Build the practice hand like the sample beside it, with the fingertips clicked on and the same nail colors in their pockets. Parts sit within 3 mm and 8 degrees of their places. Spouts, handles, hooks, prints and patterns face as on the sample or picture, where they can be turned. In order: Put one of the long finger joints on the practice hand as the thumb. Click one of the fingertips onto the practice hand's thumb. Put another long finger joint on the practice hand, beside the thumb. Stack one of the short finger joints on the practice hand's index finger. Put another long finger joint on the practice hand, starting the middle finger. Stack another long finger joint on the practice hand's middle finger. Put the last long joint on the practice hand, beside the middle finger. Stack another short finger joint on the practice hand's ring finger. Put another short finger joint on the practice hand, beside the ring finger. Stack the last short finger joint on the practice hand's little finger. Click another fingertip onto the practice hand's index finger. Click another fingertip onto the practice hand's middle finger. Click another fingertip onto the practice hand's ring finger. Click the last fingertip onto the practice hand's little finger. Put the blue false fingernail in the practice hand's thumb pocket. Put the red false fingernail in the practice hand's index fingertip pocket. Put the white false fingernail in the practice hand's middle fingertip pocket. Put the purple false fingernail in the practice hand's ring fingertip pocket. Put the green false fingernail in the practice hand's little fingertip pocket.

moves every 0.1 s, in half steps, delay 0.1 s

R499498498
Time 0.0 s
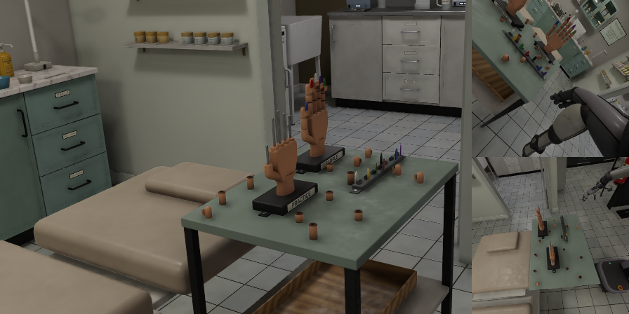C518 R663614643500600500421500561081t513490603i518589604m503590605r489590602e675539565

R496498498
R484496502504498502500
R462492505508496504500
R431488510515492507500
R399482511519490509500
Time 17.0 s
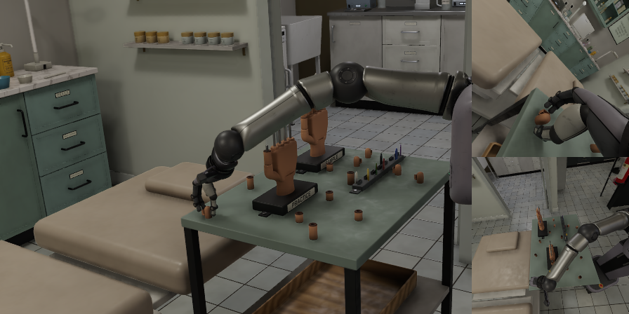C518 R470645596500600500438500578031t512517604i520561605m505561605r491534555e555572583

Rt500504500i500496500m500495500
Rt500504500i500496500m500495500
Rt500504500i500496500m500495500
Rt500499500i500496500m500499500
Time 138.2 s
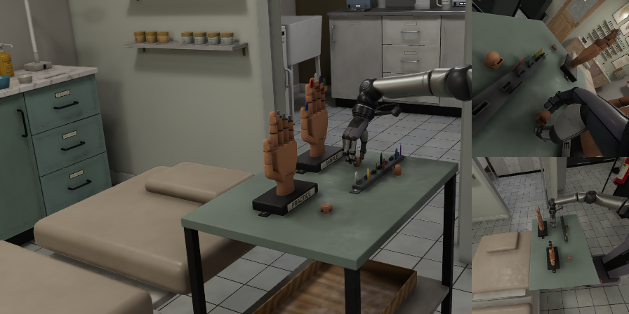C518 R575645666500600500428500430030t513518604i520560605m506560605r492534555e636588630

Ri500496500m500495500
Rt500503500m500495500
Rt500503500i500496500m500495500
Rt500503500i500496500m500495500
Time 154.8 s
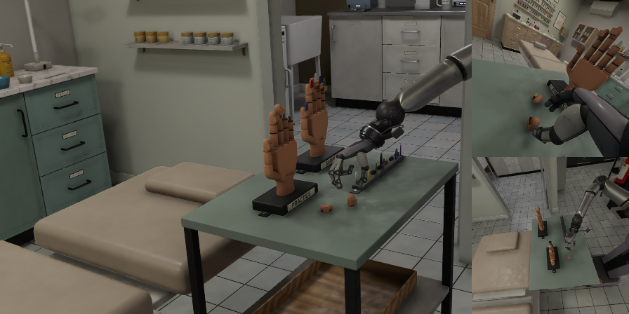C518 R557637599488593464401488503039t512514605i520565606m506565605r492534555e650566628

R504492495505524496500e497472490
R501496494503522498500e512516506
R499498496503522498500
R499498498506522498500
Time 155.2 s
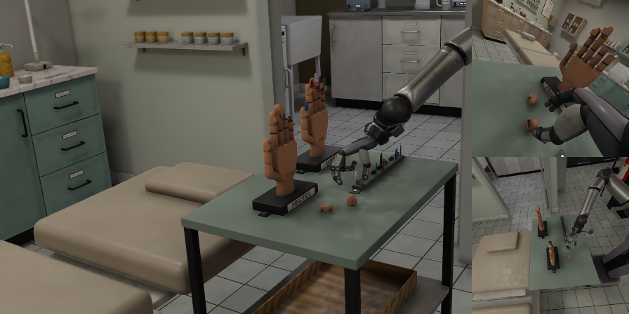C518 R558635599485594470402490518039t512514605i520565606m506565605r492534555e648558626

R500498497505522496500
R500498497506522498500
R501498494505522496500
R501500494508534494500
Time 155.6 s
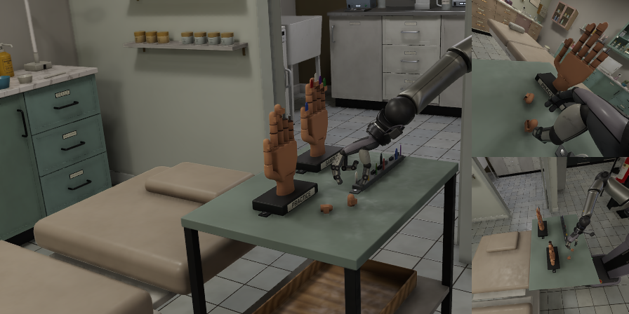C518 R558635599483595474405491530039t512514605i520565606m506565605r492534555e651563628

R500504493512558489500
R498508494514580485500
R497508492513594481500
R496510495512598479500
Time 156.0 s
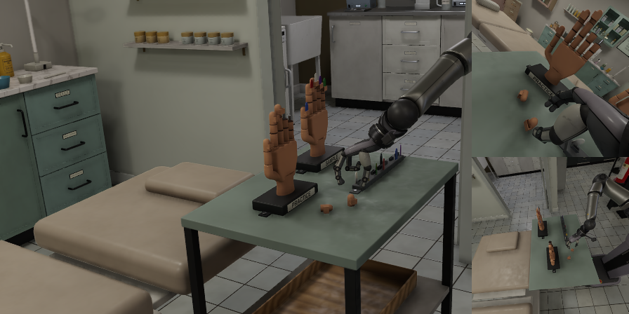C518 R558636599482597485418493557039t512514605i520565606m506565605r492534555e644564628

R498510497510598476500
R498512497507596475500
R499516496503594473500
R499524496500576480500
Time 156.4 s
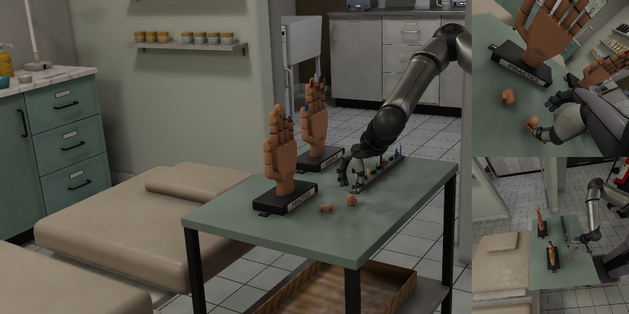C518 R558638599491600498462498592039t512514605i520565606m506565605r492534555e622561622

R499538496501546487500
R500540497
R502528499
hold
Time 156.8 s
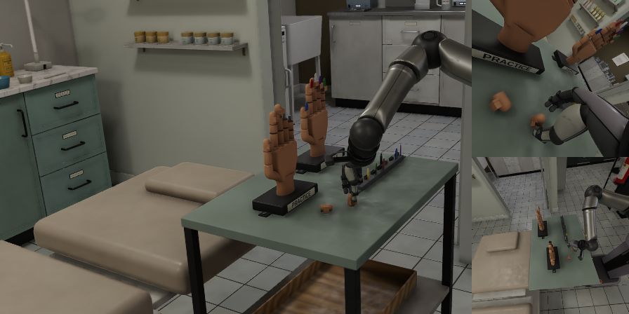C518 R558644598500600500495500600039t512514605i520565606m506565605r492534555e610564617

hold
hold
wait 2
R499488498500488500500t501503500i500498500m500499500e512498506
R499478496500478500500t501508499i500496499m500497499r500500499e523488511
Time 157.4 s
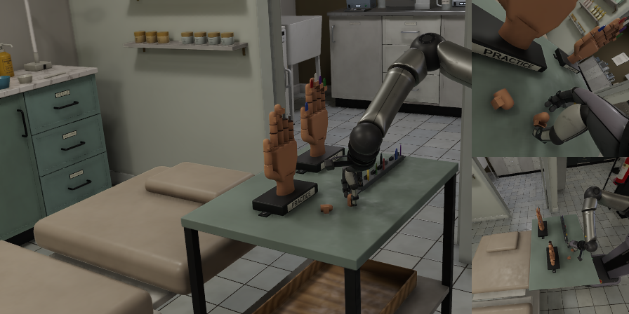C518 R558645598500600500495500600039t512514605i520565606m506565605r492534555e609565617

R498470494500466500500t500503500i500498500m500499500r499500500e528484512
R500472490500464500500t500499500m500499500
R499486488500466500500i500501500r500500501
R498502487500472500500t500498500
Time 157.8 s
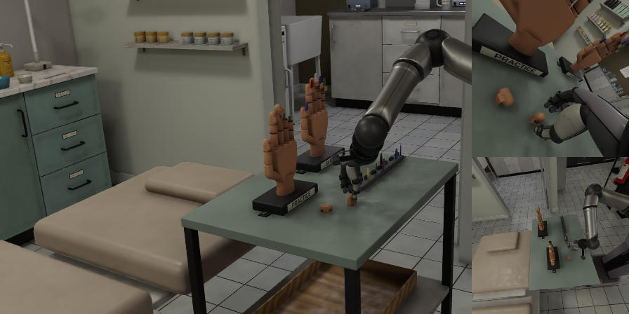C518 R557641598500600500479500598033t513518604i520562605m506564605r491534555e613563618

R497518490500480500500
R498526494
R500522497
hold
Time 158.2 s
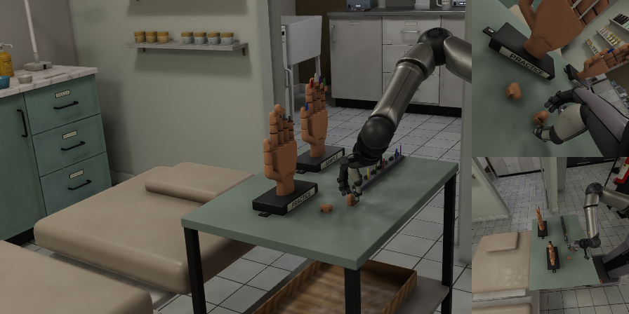C518 R557643596500600500466500594035t513516604i520563605m506563605r492534556e614563619

hold
R500500497
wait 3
R499500498t500505500i500496500m500496500
R500502500
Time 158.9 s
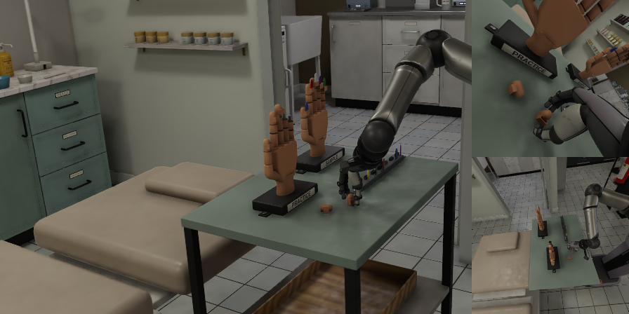C518 R557645596500600500466500594035t513516604i520563605m506563605r492534556e613563619

Ri500496500m500496500
Rt500504500i500496500m500496500
R499500498t500504500i500496500m500496500
Rt500504500i500496500m500496500
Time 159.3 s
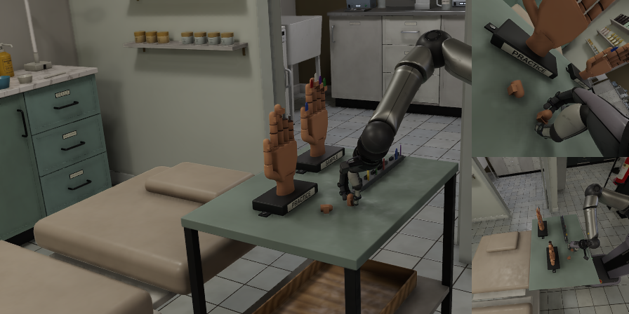C518 R557645597500600500466500594025t513521604i520558605m506559605r492534556e613564619

Rt500504500i500496500m500496500
Rt500504500i500496500m500496500
Rt500499500i500496500m500498500
R500494497t500504499i500499500
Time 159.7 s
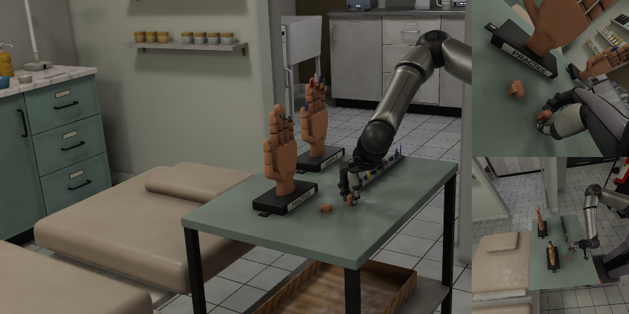C518 R557645597500600500466500594018t513524605i520554605m506555605r492534556e613564619

R500478497t501511497i499497499m499496499r500500498
R499454498t502518494i499495498m499494497
R494422502t502517494i499493497m499493497r500500497e528464502
R486396505i499491497m500491496e534456500
